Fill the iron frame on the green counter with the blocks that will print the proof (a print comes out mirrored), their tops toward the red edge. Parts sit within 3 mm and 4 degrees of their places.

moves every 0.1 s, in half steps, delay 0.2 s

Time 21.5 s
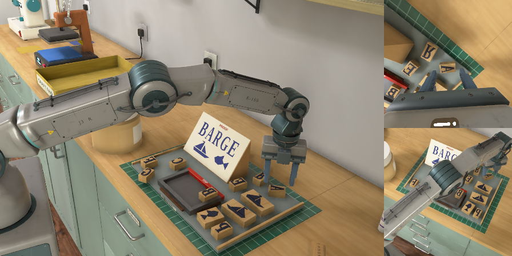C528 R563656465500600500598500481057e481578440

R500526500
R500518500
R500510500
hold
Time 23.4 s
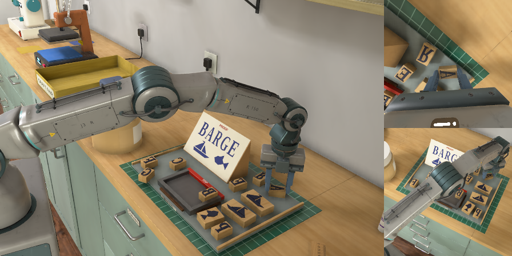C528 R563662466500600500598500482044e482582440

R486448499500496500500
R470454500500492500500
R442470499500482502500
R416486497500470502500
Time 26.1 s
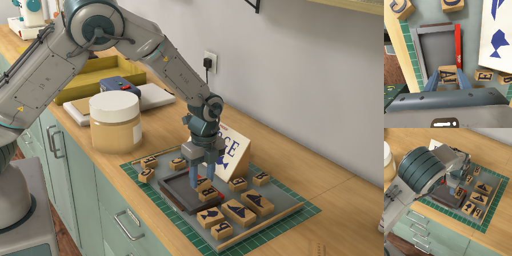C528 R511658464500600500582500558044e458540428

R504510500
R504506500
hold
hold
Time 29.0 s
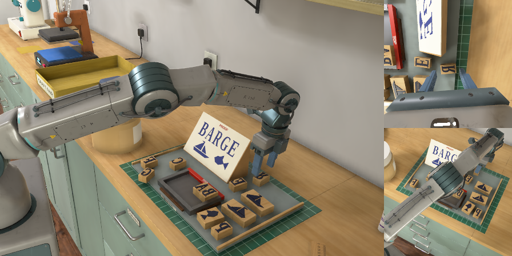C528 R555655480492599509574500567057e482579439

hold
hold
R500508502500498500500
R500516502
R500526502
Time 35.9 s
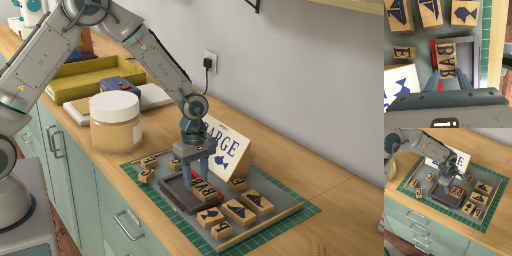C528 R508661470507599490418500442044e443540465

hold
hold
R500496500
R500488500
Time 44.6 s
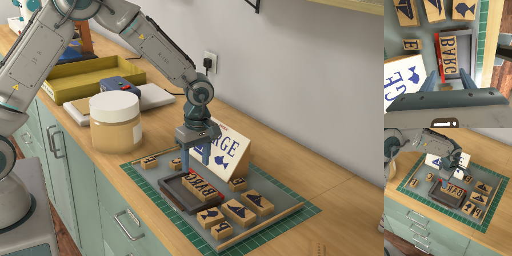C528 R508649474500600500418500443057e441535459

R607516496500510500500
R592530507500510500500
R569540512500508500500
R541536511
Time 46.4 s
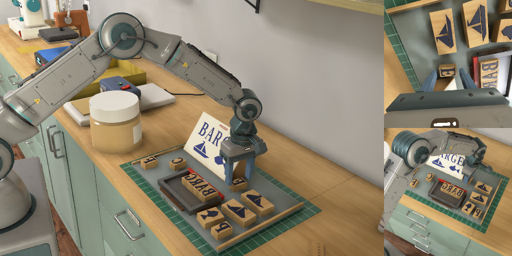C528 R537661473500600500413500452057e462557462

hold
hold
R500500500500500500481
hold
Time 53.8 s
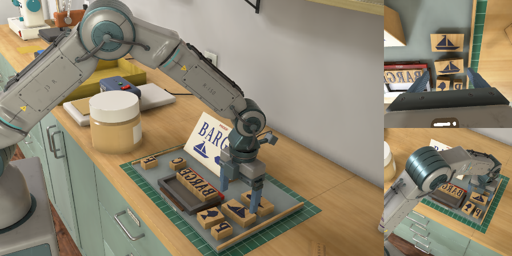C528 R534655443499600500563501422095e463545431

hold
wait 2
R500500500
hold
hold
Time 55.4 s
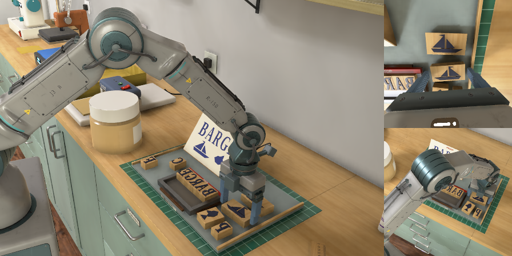C528 R534663443500600500564500423095e467549431

hold
hold
hold
R500500500500500500493
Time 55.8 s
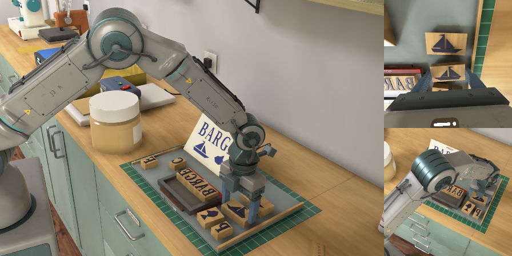C528 R534663443500600500564500423082e467549431

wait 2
R500494500
R500488500
R500470500
R498456500
R492448503
R481454509
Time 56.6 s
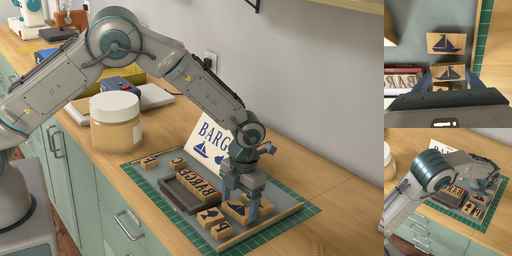C528 R534659443500600500564500423082e464547431

R458468521500502500500
R433484531500504500500
R417492540500506500500
R408498543500508502500
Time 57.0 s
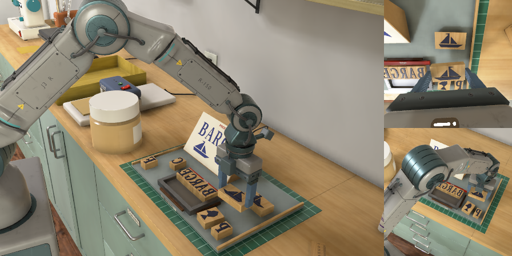C528 R530651445500600500563500423082e460541431

R408502543500506502500
R417506540500506500500
R435512529
R456516519500502502500
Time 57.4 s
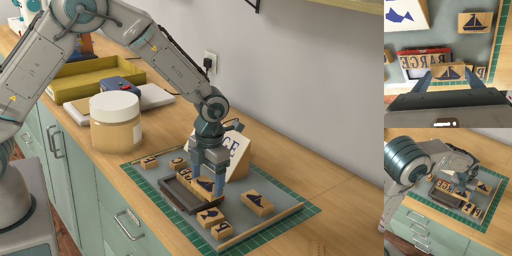C528 R509651454500600500560500420082e447532437

R479516510500502502500
R492510503
R498504500
hold
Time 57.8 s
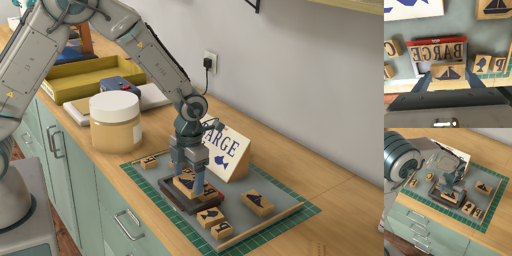C528 R502654458500600500558500418082e445531438

hold
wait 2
R500504500
R502508500
R502512500
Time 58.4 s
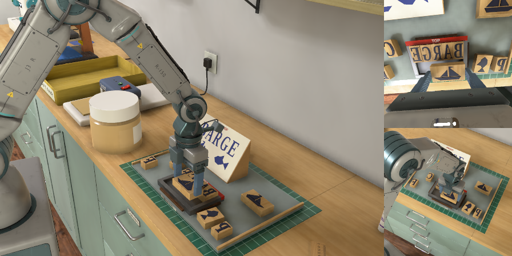C528 R501654458500600500558500418082e445531438

R502512500
R502512502
R504512502
R504512502
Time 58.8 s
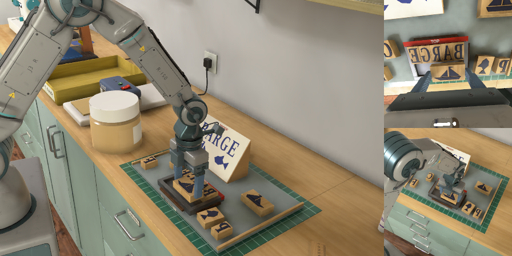C528 R502657458500600500558500418082e447532439

R502510500
R500510500
R502512498
R502512496
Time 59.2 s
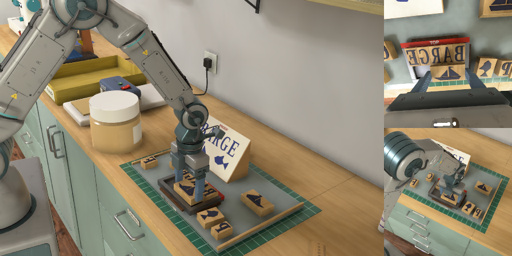C528 R502659458500600500558500418082e449534439

R502508496
hold
R500502500
hold
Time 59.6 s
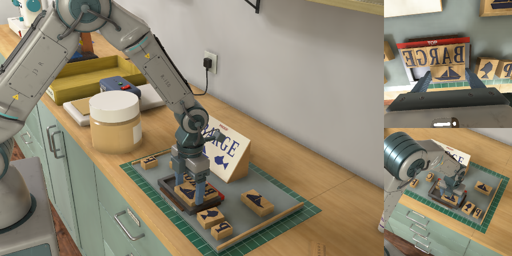C528 R503661458500600500558500418082e450535440

hold
hold
R500500500500500500510
R500500500500500500509
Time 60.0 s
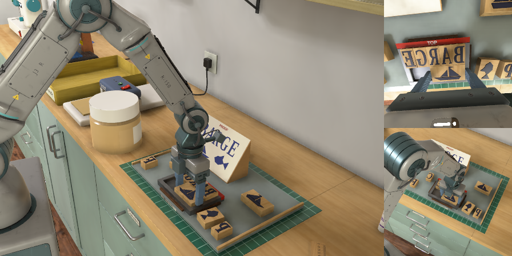C528 R503662458500600500558500418082e450535440

hold
hold
R500496500
R500490500
R500478498
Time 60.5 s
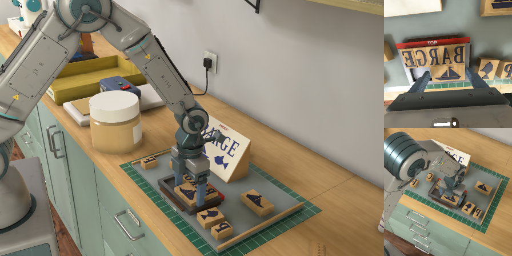C528 R503662458500600500558500418091e450535440

R502460496
R511456485500502500461
R523464466500506500500
R539480443500512500500
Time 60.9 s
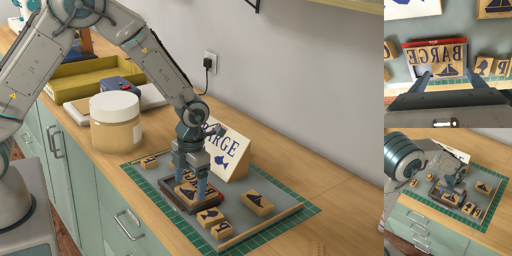C528 R503656457500600500558500418091e448533439

R550492426500516500500
R548506426500516500500
R539516441500512500500
R525518462500508500500
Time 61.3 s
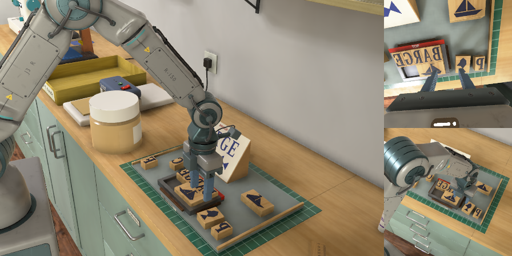C528 R511652445500600500550500413052e448532434

R511514483
R502508496
hold
hold
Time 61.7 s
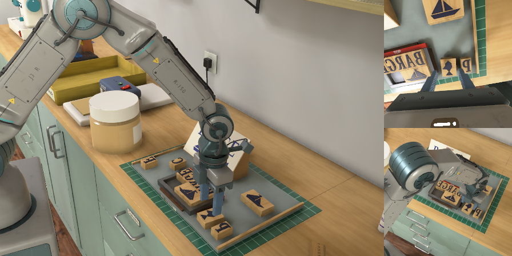C528 R516655438500600500546500411052e453536430

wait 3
R500508500
R500516498
R500524498
R500526500
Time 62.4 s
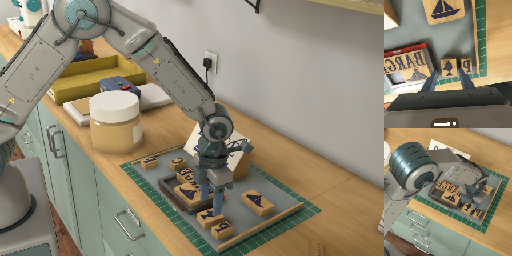C528 R516656438500600500546500411052e454536430

R500522500
R500516500
hold
R500504500
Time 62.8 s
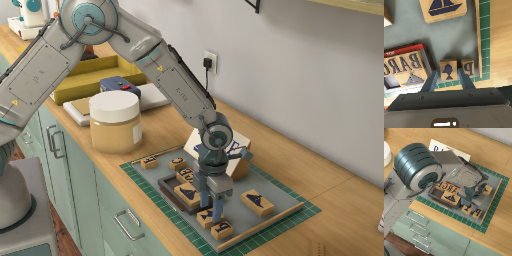C528 R516661438500600500546500411052e457539430

hold
R500500500500500500486
hold
hold
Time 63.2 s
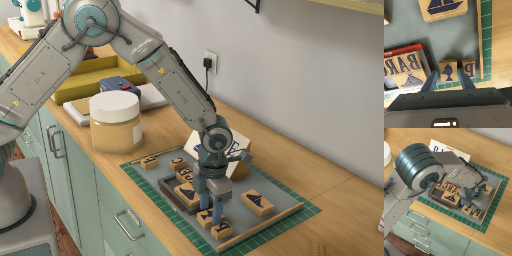C528 R516662438500600500546500411052e457539431

hold
hold
R500500500500500500495
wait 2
R500494500
R500486500
R500468500
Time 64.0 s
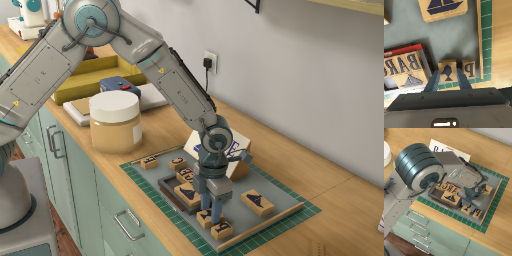C528 R516662438500600500546500411042e457539431

R500452502
R495448508500508500500
R487456517500520500500
R475472534498540500500
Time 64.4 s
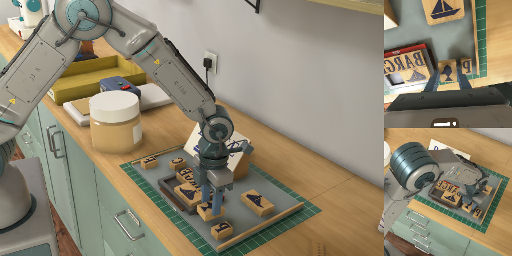C528 R516653438500600500544500410042e452535430

R464486551498560500500
R453496566500578500500
R446500574500590502500
R444500578500594502500
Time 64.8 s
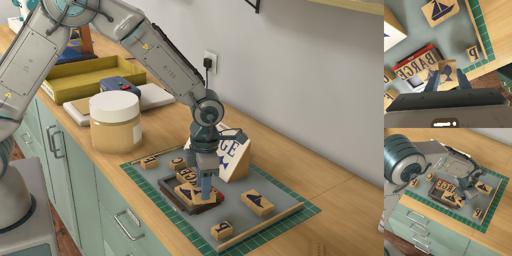C528 R510649446500600500513500401042e447532435

R446500578500594500500
R448502574500588500500
R453504566500580500500
R466512549500560500500
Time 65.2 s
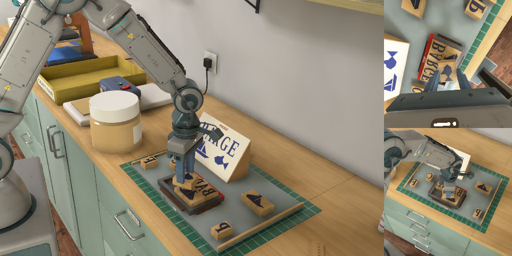C528 R497650465500600500442500419042e437529450

R477518532500540500500
R489516515500520502500
R496510506500508500500
R500504500500502500500
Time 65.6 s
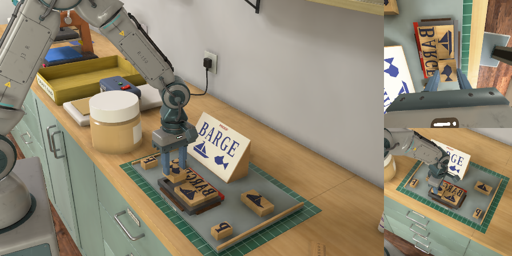C528 R492652472500600500420500441042e434529455

hold
hold
hold
hold
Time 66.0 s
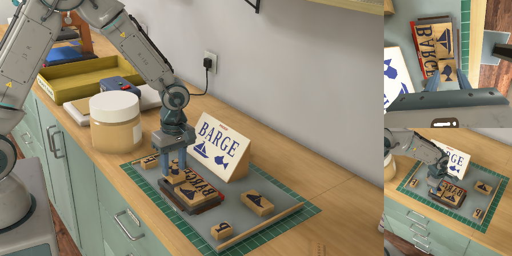C528 R491653473500600500419500442042e434530456

R500504500
R502508502
R502512500
R502512500
R504512498
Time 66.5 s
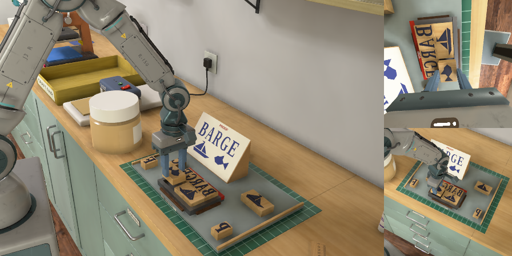C528 R492654473500600500419500442042e435530457

R506512498
R504512500
R502510500
R500508500
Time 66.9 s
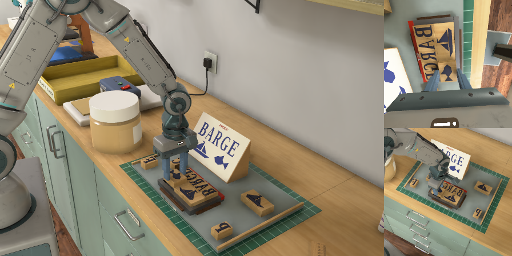C528 R493657472500600500419500442042e437532458

R500508500
R500508500
hold
hold
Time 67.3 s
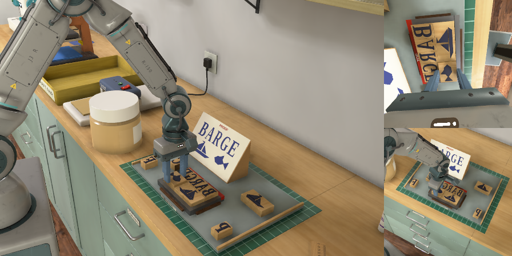C528 R493659473500600500419500442042e438533458

hold
R500500500500500500510
R500500500500500500509
hold
hold
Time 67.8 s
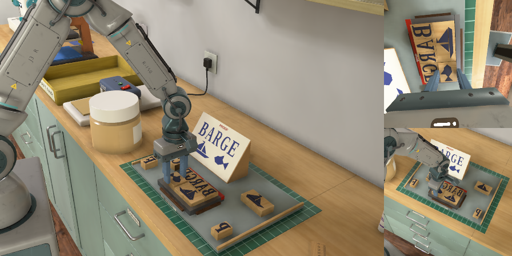C528 R493659473500600500419500442045e438533458

R500498500
R500494500
R500482500
R500464498
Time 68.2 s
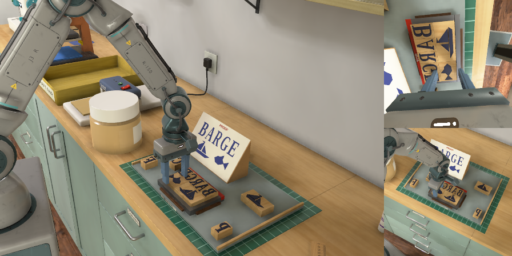C528 R493659473500600500419500442051e438533458

R499444492500500500540
R496426478500500500540
R494418469500500500540
R494416471500500500525
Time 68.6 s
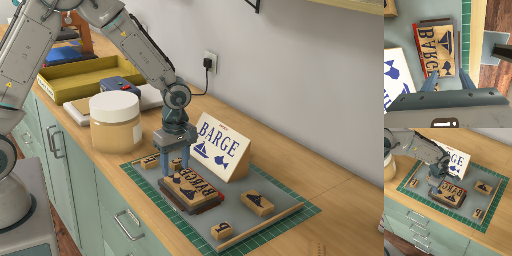C528 R492650471500600500419500442069e434530456

R495424482
R499436492
R500458498
R500480500
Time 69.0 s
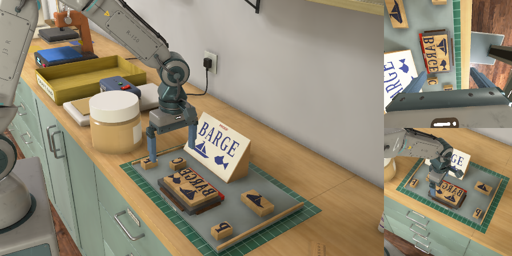C528 R491632466500600500419500442110e423522446

hold
hold
hold
hold
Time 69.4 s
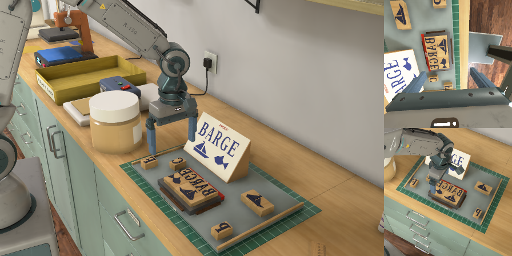C528 R491629466500600500419500442110e422521446

hold
hold
hold
hold
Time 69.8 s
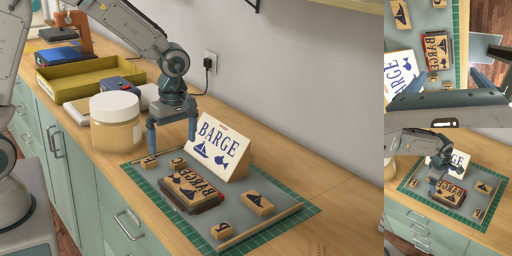C528 R491629466500600500419500442110e422521446

hold
hold
hold
hold
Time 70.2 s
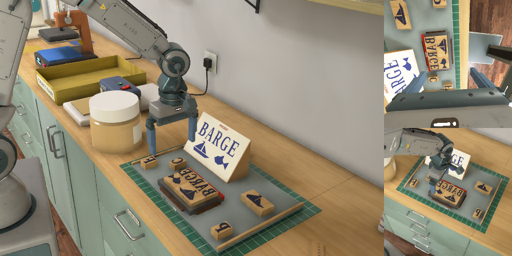C528 R491629466500600500419500442110e422521446

done
